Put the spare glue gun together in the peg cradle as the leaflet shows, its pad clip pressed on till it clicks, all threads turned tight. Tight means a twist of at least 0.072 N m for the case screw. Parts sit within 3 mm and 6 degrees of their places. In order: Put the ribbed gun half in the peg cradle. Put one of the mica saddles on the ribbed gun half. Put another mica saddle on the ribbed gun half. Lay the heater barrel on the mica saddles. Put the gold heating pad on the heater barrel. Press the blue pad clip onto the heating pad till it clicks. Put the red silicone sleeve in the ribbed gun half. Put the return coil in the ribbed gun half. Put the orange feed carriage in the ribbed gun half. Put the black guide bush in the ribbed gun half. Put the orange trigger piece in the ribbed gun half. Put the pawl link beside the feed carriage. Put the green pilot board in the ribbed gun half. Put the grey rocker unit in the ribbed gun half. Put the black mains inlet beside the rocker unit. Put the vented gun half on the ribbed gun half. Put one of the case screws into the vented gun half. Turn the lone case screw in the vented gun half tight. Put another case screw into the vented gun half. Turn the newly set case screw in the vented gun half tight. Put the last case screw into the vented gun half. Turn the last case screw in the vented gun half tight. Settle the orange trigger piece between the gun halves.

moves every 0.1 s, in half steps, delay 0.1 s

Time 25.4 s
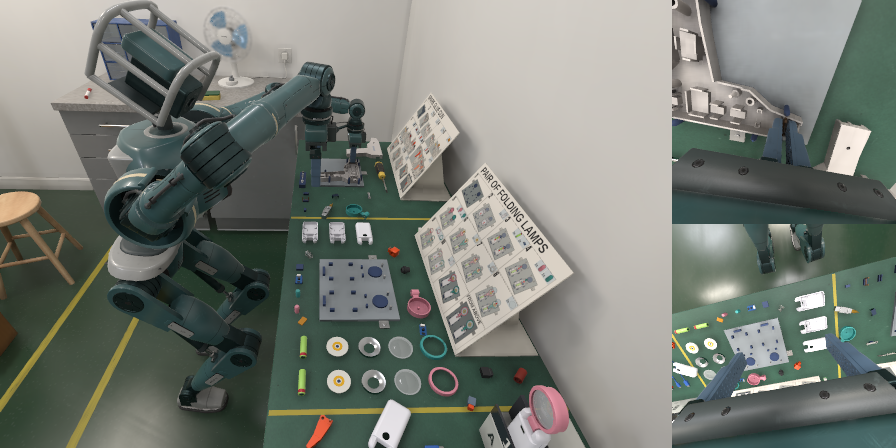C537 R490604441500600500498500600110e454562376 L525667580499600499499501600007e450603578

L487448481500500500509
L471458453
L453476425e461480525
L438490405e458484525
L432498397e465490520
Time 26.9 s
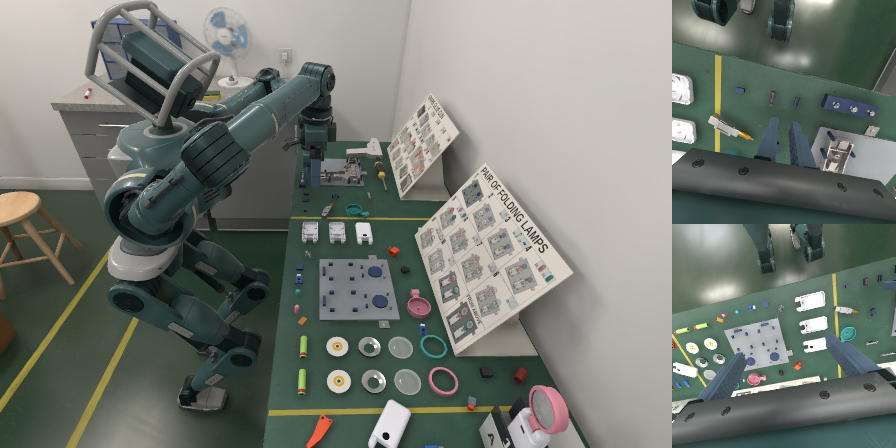C537 R490604441500600500498500600110e454562376 L482657514500600500499500600016e445591579

L491512485
hold
L501502498
hold
hold
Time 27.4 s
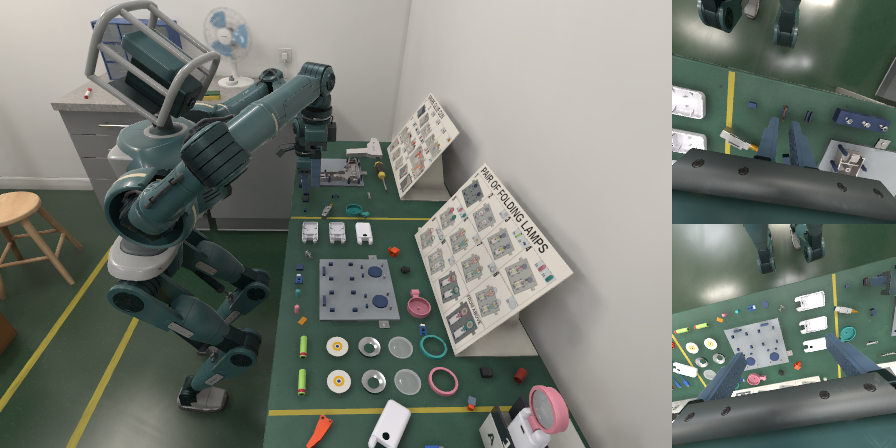C537 R490604441500600500497500600110e454562377 L479659510499600500499500600016e448591577

hold
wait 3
L499504502
L499510502501502498500
L500524500
L500538500
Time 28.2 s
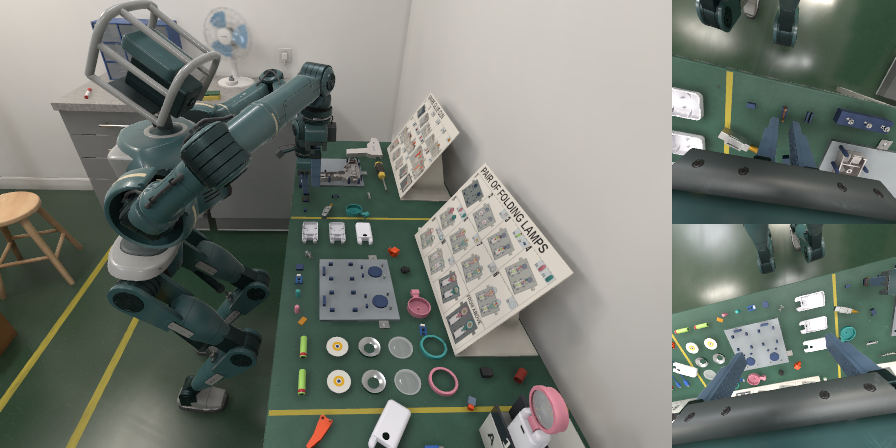C537 R490604441500600500498500600110e454562376 L479660510500600500499500600016e448592577

L499544502
L500540500
L500526500
L500512500
hold
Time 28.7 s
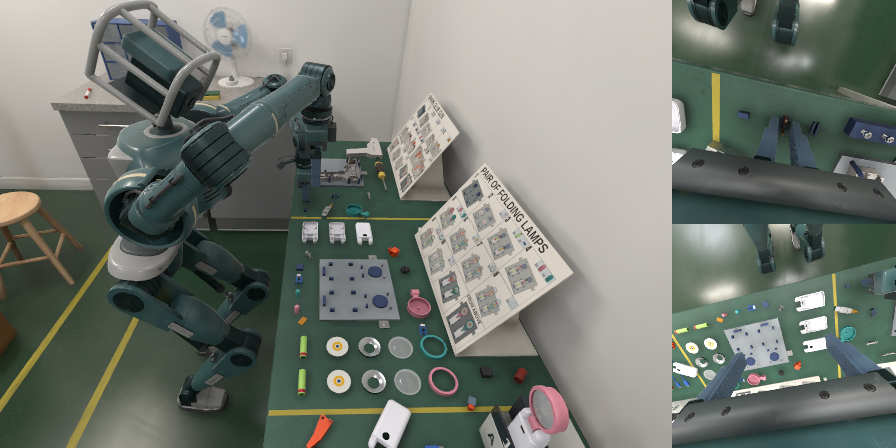C537 R490604441500600500498500600110e454562376 L479670510500600500499500600016e450596576

hold
L500500500500500500496
hold
L500500500500500500496
L500500500500500500497
L500500500500500500497
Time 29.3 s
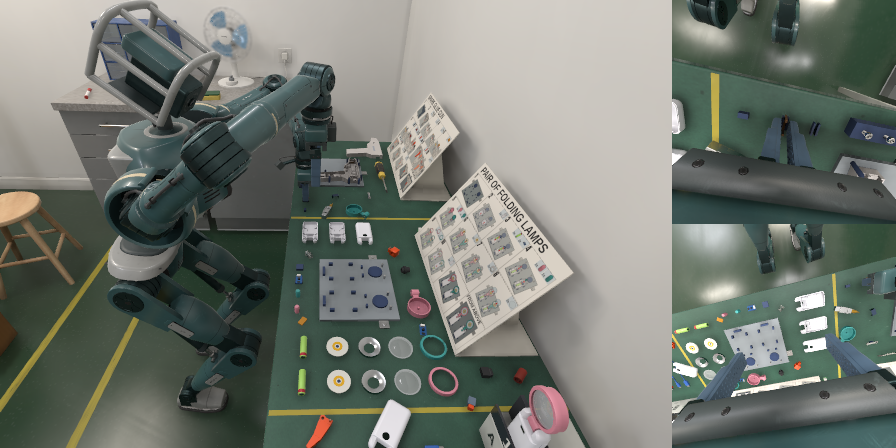C537 R490604441500600500498500600110e454562376 L479670510500600500499500600010e450596576

hold
L500500500500500500497
hold
hold
L500488500e497488500
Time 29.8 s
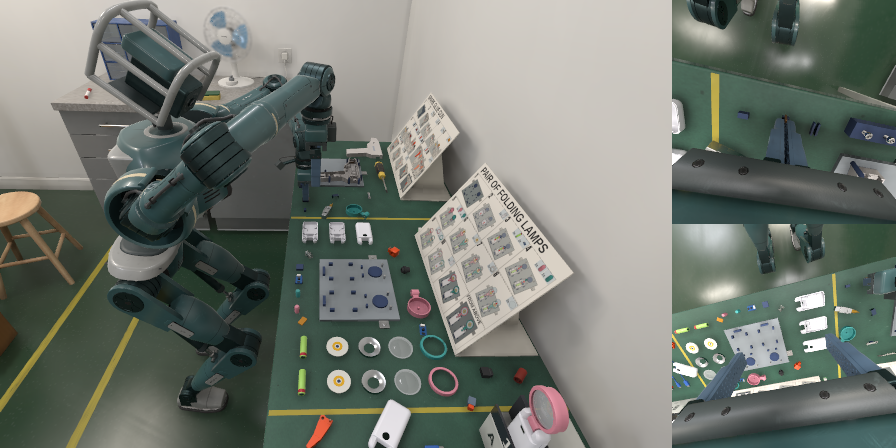C537 R490604441500600500498500600110e454562376 L479670510500600500499500600002e450596576

L500474500
L502454501500500500506
L505440507
L520444527
L536460550
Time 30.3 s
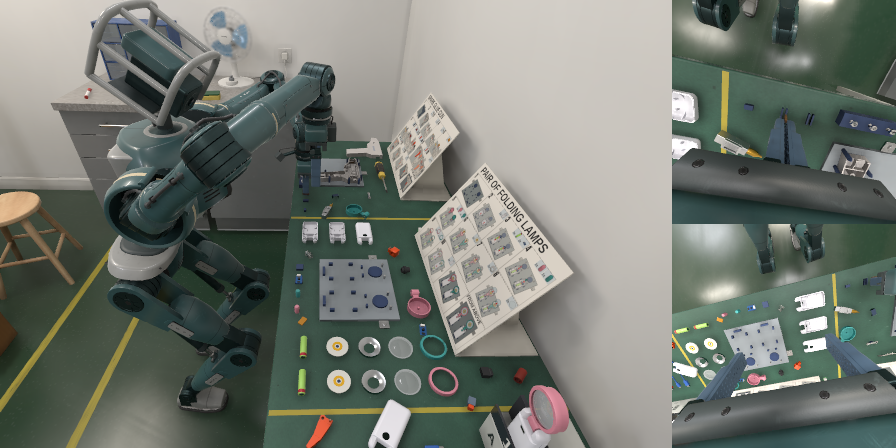C537 R490604441500600500497500600110e454562376 L480661511500600500499500600002e448592577

L557482575
L570494594e474512522
L575500603e478510518
L577500605e490512510
L577502602e500512503
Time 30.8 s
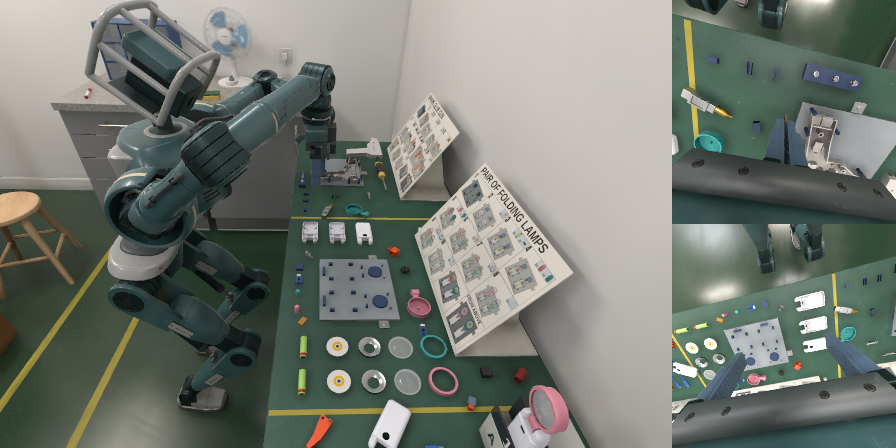C537 R490604441500600500498500600110e454562376 L495655531499600499499501600003e441594583

L578502603e511510496
L578500603e520506488
L575500601e531506481
L568504590501498498500e533508478
L558506574e536508475
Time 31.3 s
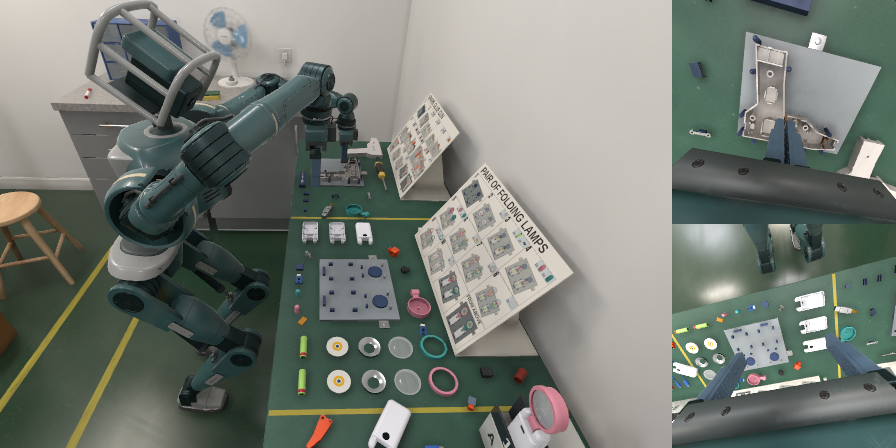C537 R490604441501600500498500600110e454562376 L516655559499600499499501600003e444597581

L537516546501500498500
L519528521
L509528508
L502522501
hold
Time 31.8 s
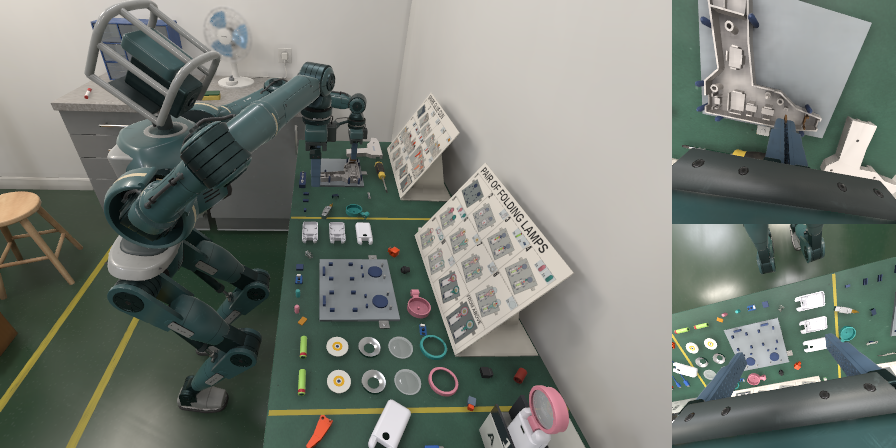C537 R490604441500600500498500600110e454562376 L525660571500600499499501600003e450600577

L501504498
L501500498
hold
hold
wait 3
L500502500
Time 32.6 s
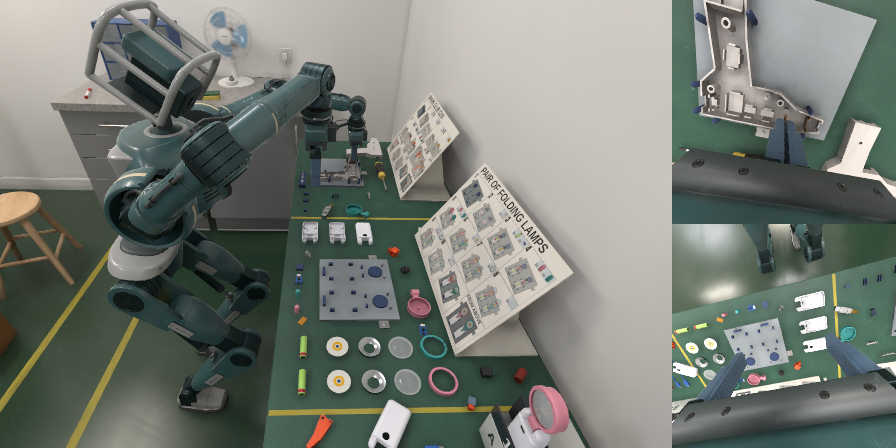C537 R490604441500600500498500600110e454562376 L525662571500600499499501600003e450600577

L500504503
L500510503
L500518500
L500520500
L500516500
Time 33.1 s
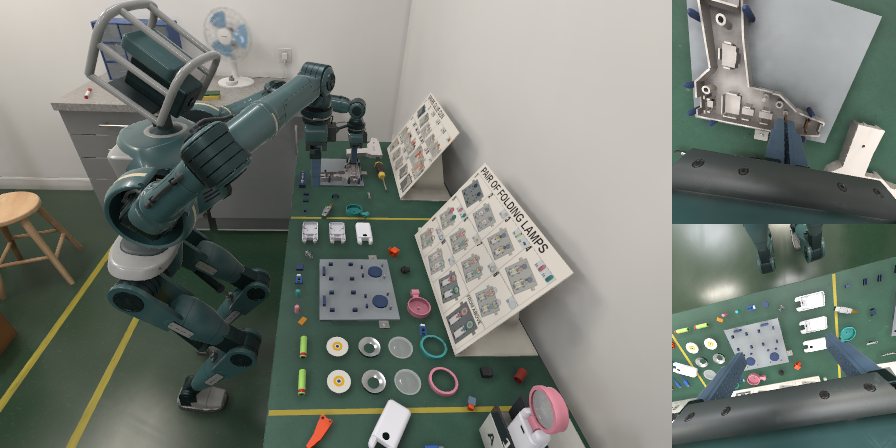C537 R490604441500600500497500600110e454562376 L525664571500600499499501600003e450601578

L500510500
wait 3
L500500500
L500502500
L500506500
L500508500
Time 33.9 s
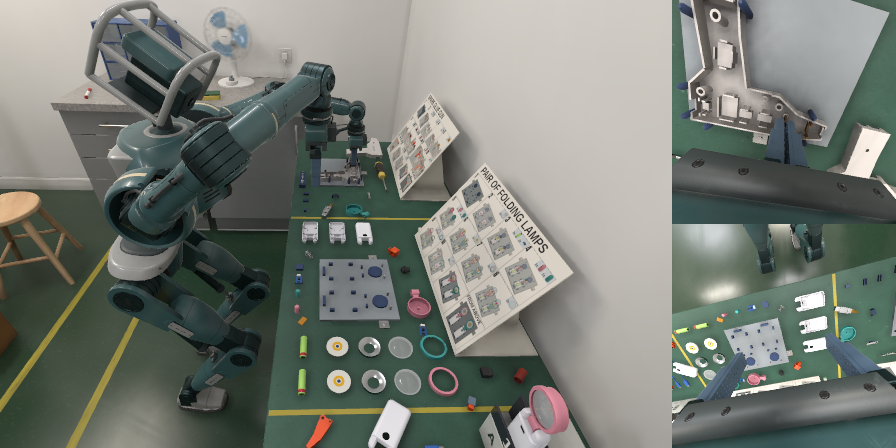C537 R490604441500600500498500600110e454562376 L525666571500600499499501600003e450602578

L500506500
hold
hold
L500500500500500500510
L500500500500500500506
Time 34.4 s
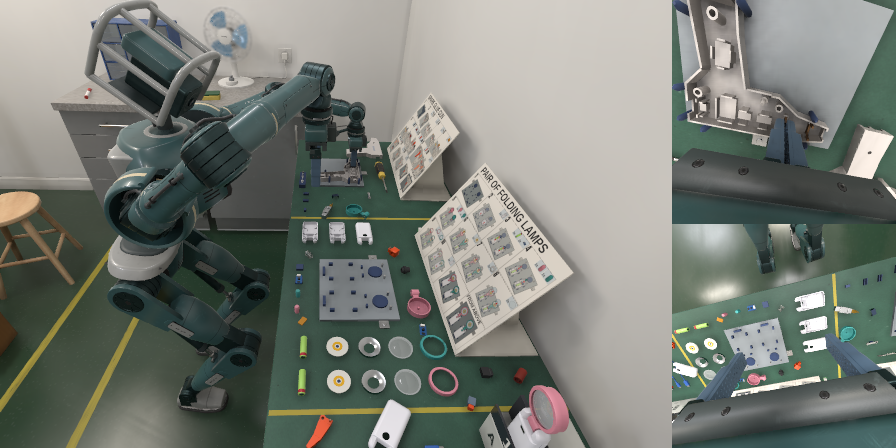C537 R490604441500600500498500600110e454562376 L525668571500600499499501600003e450603578

hold
hold
hold
hold
L500490500
L498476499500502500500
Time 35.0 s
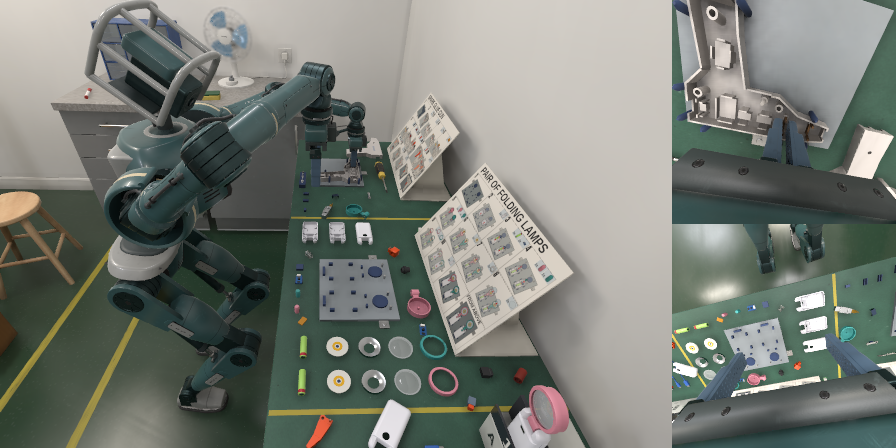C537 R490604441500600500498500600110e454562376 L525667571500600499499501600007e450603578

L496456492500506500500
L492448478500514500525e492474501
L484460448500536500500e492472501
L473478416500558500500
L466492394500572500500
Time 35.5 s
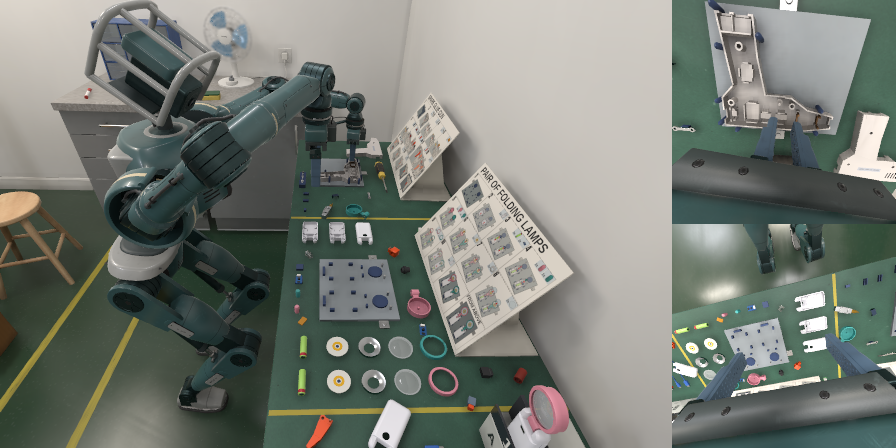C537 R490604441500600500498500600110e454562376 L522657563500600499519501598025e449598578

L462498383500582500500
L461500377502584501500
L460500376500584503500e522486477
L460500376499584502500
L461500377497584500500
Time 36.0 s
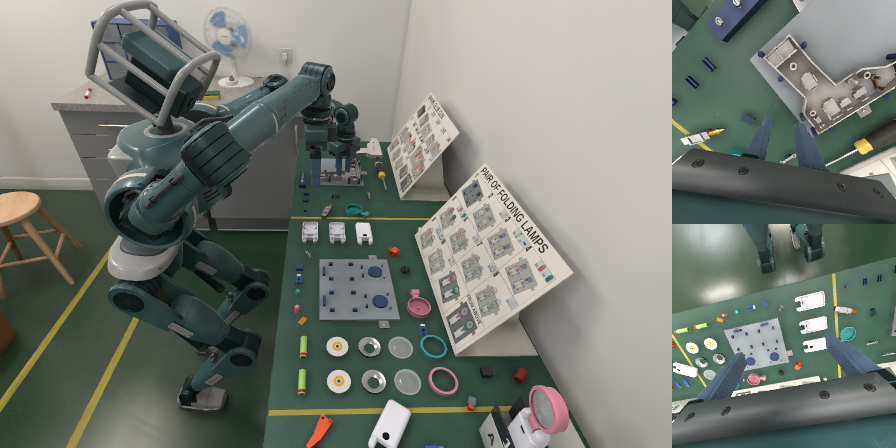C537 R490604441500600500498500600110e454562376 L511656531500600500582500558032e451596576

L461502377499584502500
L460502379500582500500e541492451
L463500387500576500500e540488445
L468500401500568500500e536492447
L478510430499548502500e526498459
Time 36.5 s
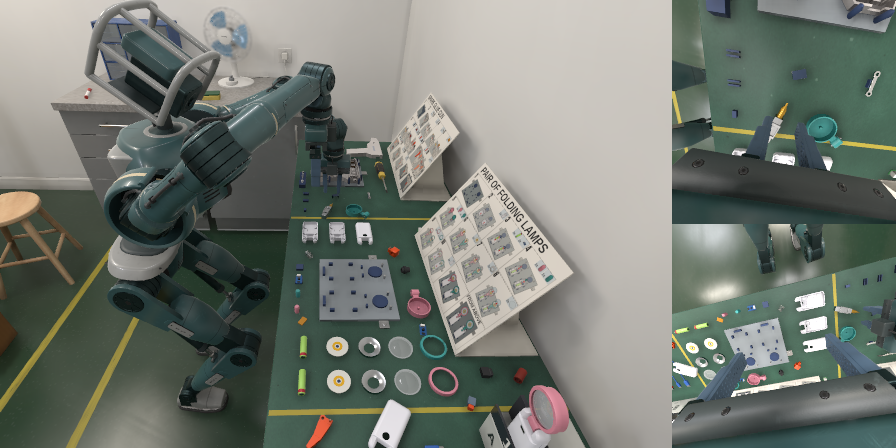C537 R490604441501600500497500600110e454562376 L501656499500600501599500485032e461593564

L489516463499526502500e515506479
L497512487
L500504497498502499500
hold
hold
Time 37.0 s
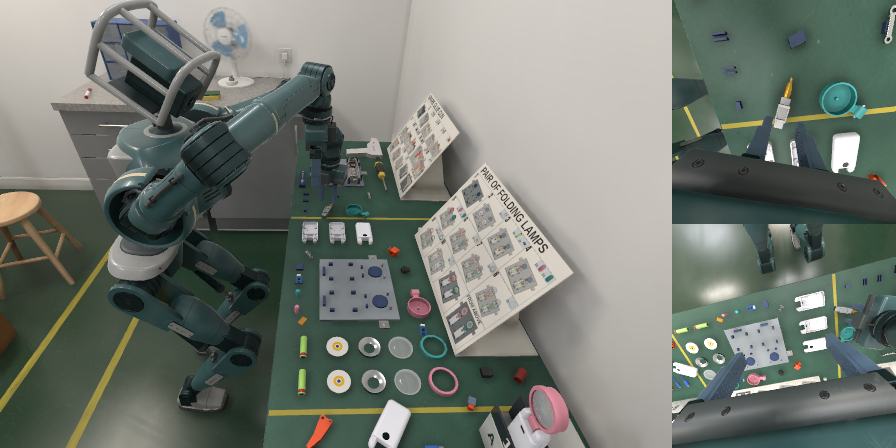C537 R490604441500600500497500600110e454562376 L499659491500600500595500467032e465594557

hold
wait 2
L497504503500504500500
L495510503500508500500
L495526503
L499540502
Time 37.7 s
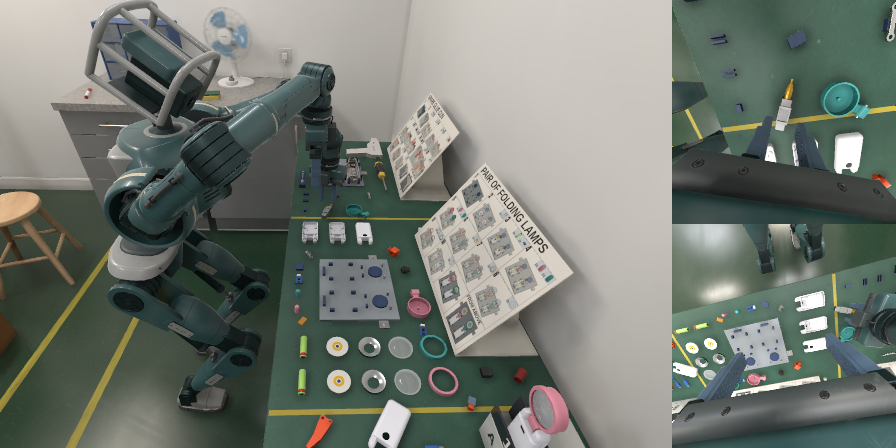C537 R490604441500600500498500600110e454562376 L498660492500600500593500465032e465595558

L500546500
L500542500
L500528500
L500512500
L500504500
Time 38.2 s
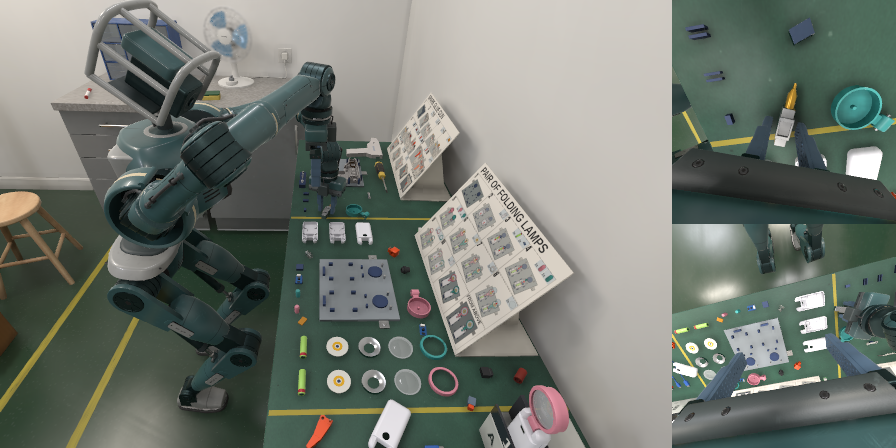C537 R490604441500600500498500600110e454562376 L498670492500600500593500464032e466600558

hold
hold
L500500500500500500479
hold
hold
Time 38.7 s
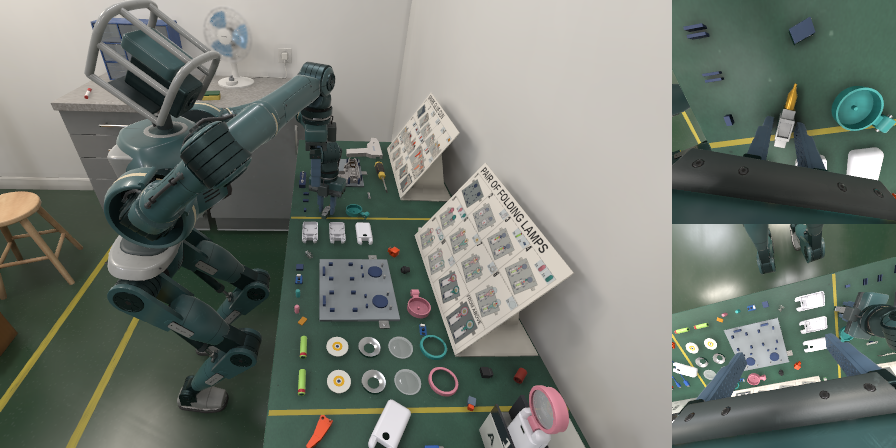C537 R490604441500600500498500600110e454562376 L498671492500600500593500464025e466600558

hold
hold
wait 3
L501488498
L500472500
L502452501e492474504
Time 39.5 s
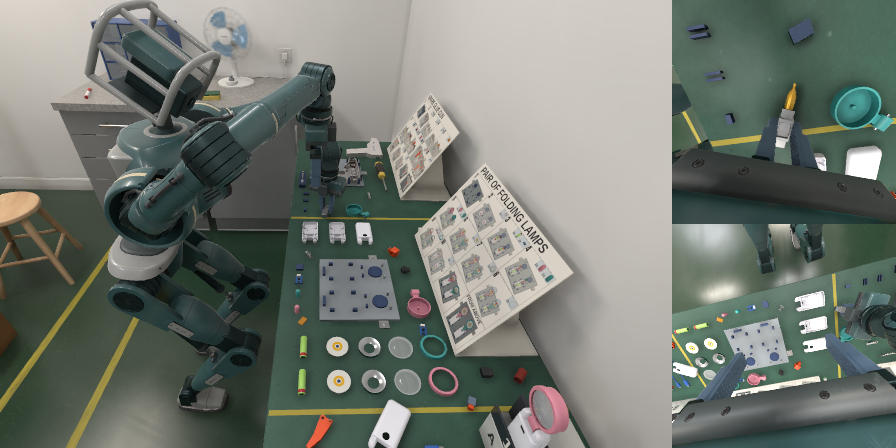C537 R490604441500600500497500600110e454562376 L498669492500600500593500464018e466600558

L502440510e489466504
L510444532502496501500
L519460559500492500500
L528480588500488500500
L535494612500486500500
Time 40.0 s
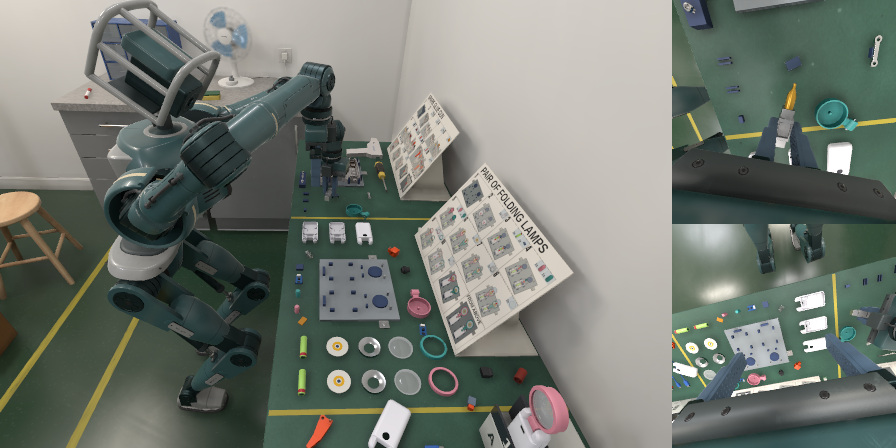C537 R490604441500600500497500600110e454562376 L501656501500600500595500468018e462594563

L537502621502484501500e456510554
L539502625500484500500e462510544
L539498623500484500500e464510538
L539500623500484500500e470512530
L540500621501484498500e477508522
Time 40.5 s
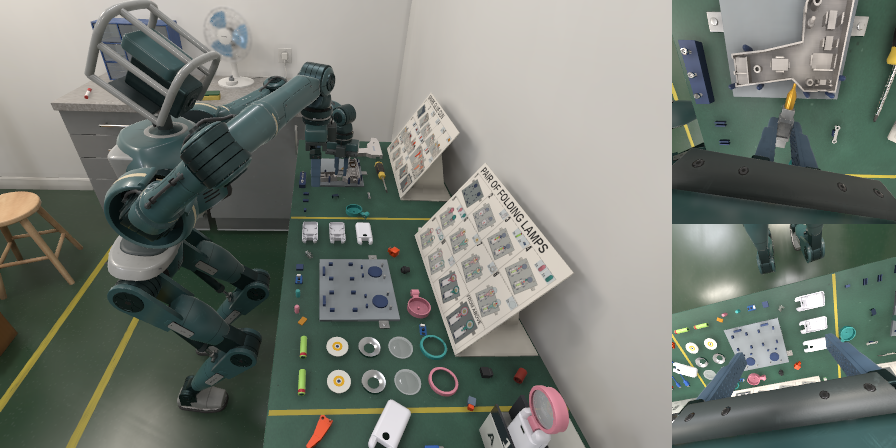C537 R490604441500600500498500600110e454562376 L511656534499600499598500483018e451597576

L539500620503484500500
L539500623503484500500
L539502620501484498500
L533502602501486498500
L523506579500490500500
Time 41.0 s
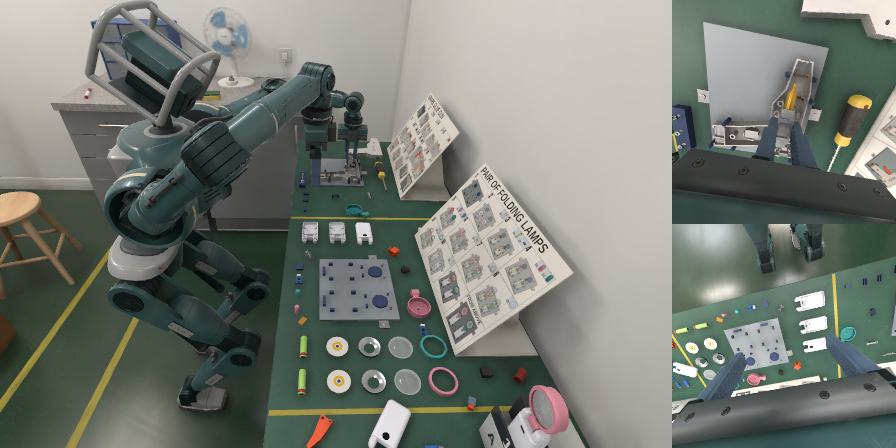C537 R490604441500600500497500600110e454562376 L522656567500600499600500498018e448600580

L517518545
L509528518501498498500e505506497
L503524503
L500514500
L500506500
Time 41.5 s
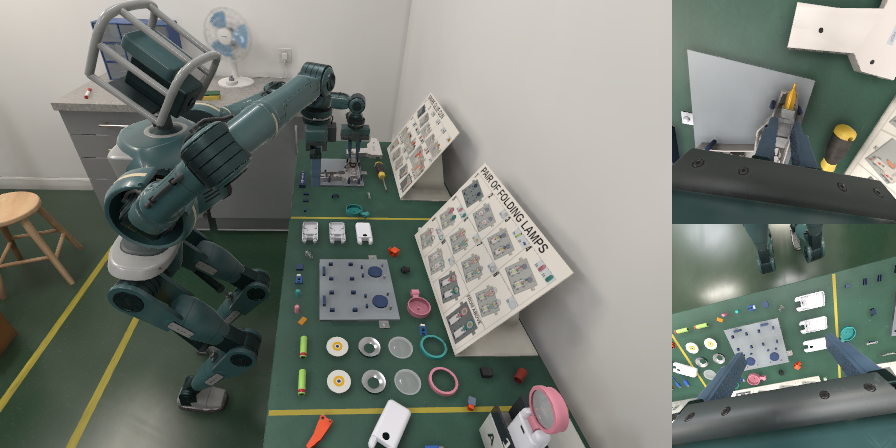C537 R490604441500600500498500600110e454562376 L524661575500600500600500501018e449603578

L501502498
hold
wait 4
L499500502
L499504502500502500500
L499510502
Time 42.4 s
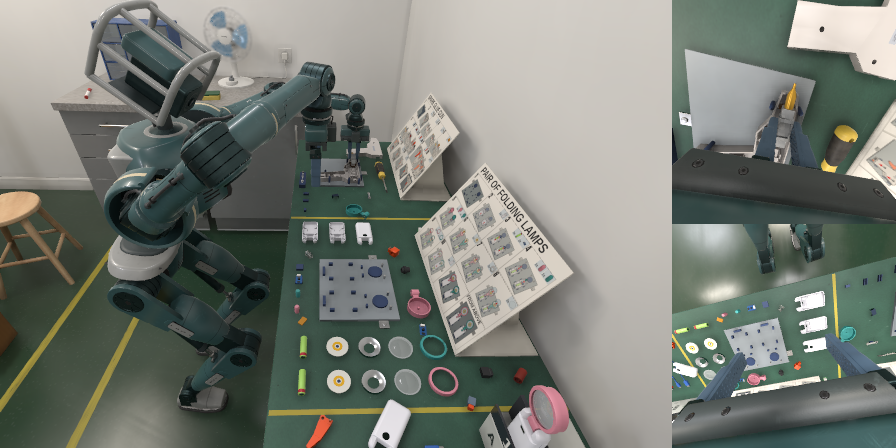C537 R490604441500600500498500600110e454562376 L524662575500600500600500501018e449603579

L500514500
L500510500
L500506500
hold
hold
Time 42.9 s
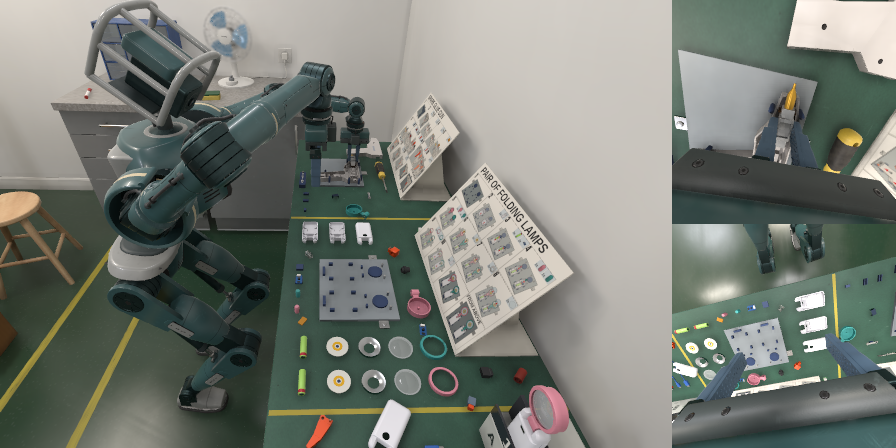C537 R490604441500600500497500600110e454562376 L524665575500600500600500500018e449604579

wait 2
L500502500
L500506500
L500510500
L500508500
L500504500
hold
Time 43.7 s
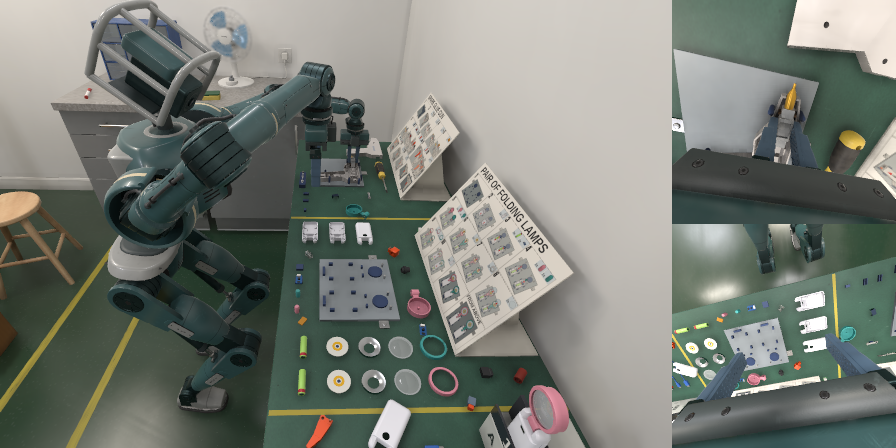C537 R490604441500600500497500600110e454562376 L524666575500600500600500500018e450605579

hold
L500500500500500500510
L500500500500500500507
hold
hold
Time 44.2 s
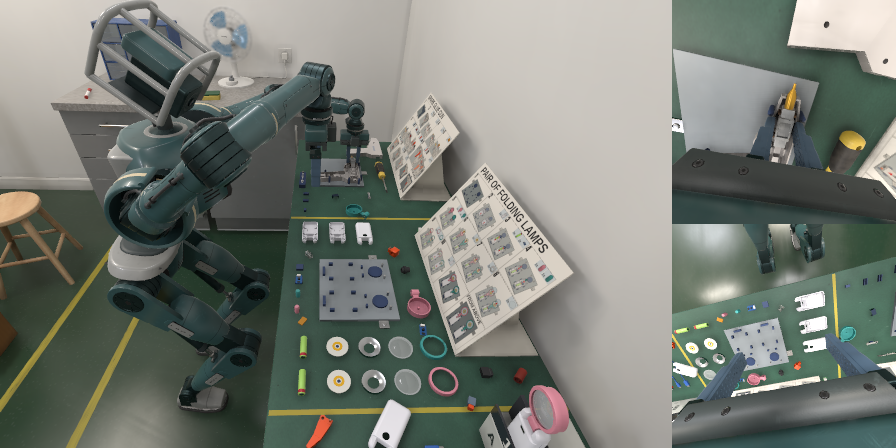C537 R490604441500600500498500600110e454562376 L524666575500600500600500500026e449605579

hold
hold
R504500483
R510500459500502497500
R518500424499504492500
R523498400499504489500
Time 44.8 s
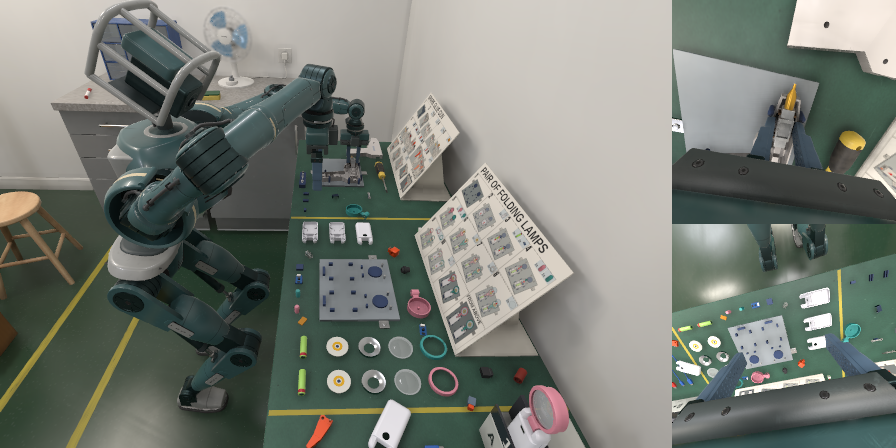C537 R492604435502600500498500600110e453563373 L524666575500600500600500500025e449605579

R526498384499504489500 L500500500
R528500375499504489500e456532425
R529500374500504487500e453532431
R529498374499504486500e456536438
R532498373499506486500e459536446
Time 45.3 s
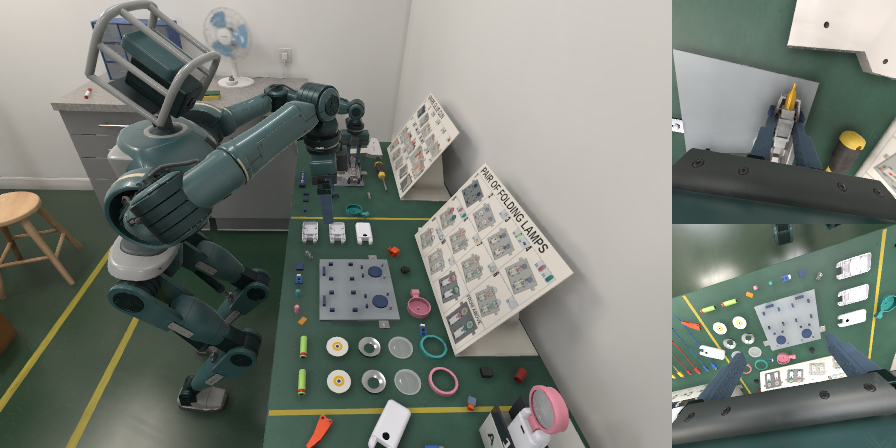C537 R500604403514599500502500600110e443572353 L524666575500600500600500500025e450605579

R530498375499506489500
R529498379499504489500
R525500391499504489500
R519500420499504492500
R513498453
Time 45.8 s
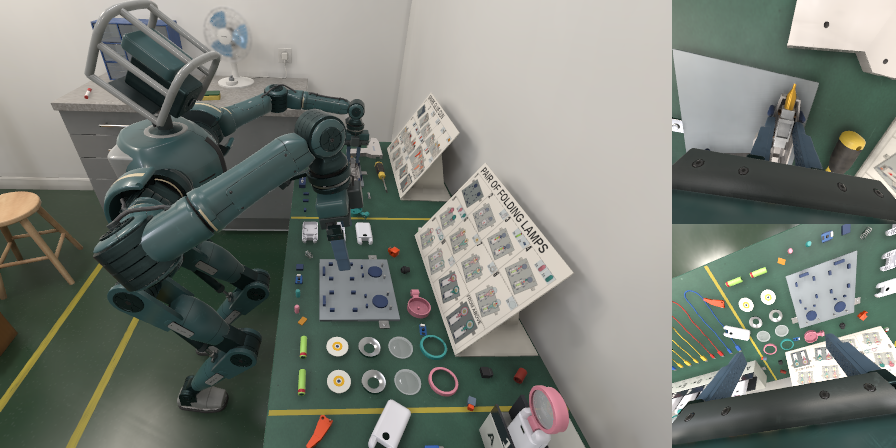C537 R507603371524597499507499600110e433582341 L524666575500600500600500500025e450605579

R507498479
R502498494498500499500
hold
hold
hold
hold
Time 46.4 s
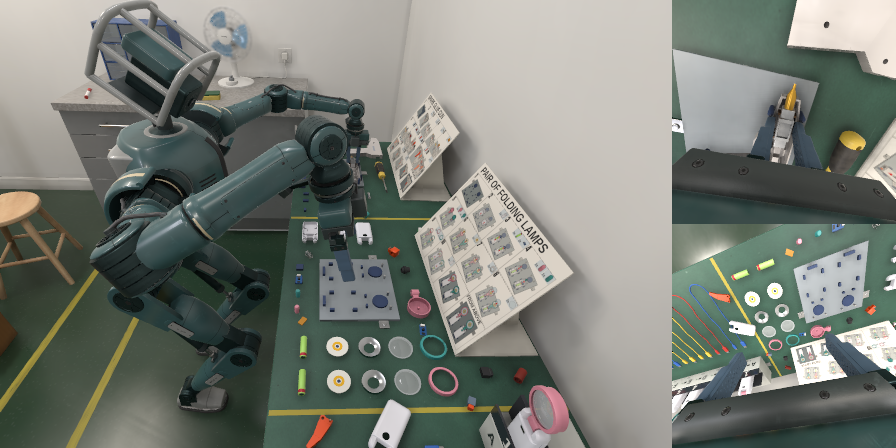C537 R508603367526597498507500600110e432583340 L524666575500600500600500500025e450605579

R500500503
hold
hold
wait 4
L500488500
L500476497
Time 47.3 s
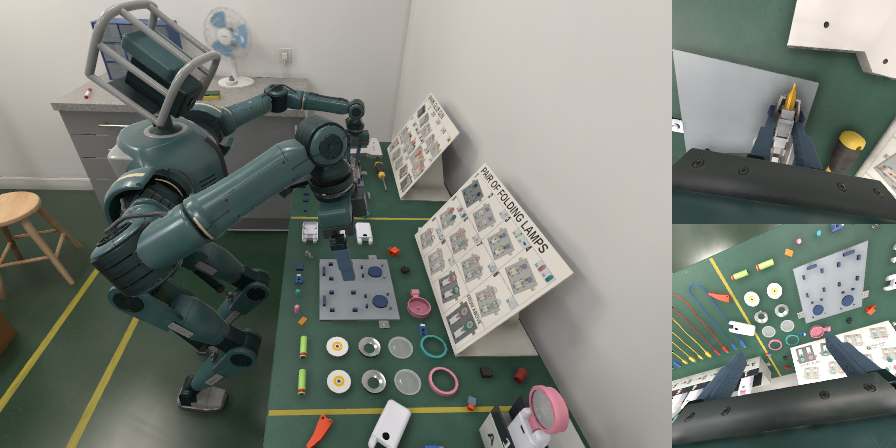C537 R508603367526597498507500600110e433583340 L524666575500600500600500500025e450605579

L499460486
L494452469502502501497
L488464436500506500500e496474499
L484480404500508500500
L479492384499508502500
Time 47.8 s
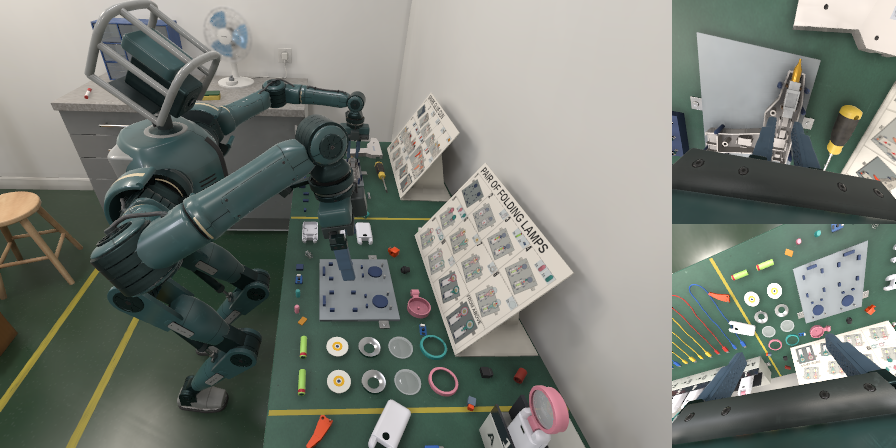C537 R508603367525597498507500600110e433583340 L523657565500600500600500497022e449601579

L478496376499510502500
L478498373500510500500e521488478
L479500371500510500500e528484469
L476498372499510502500e535486461
L476498372499510502500e537486455
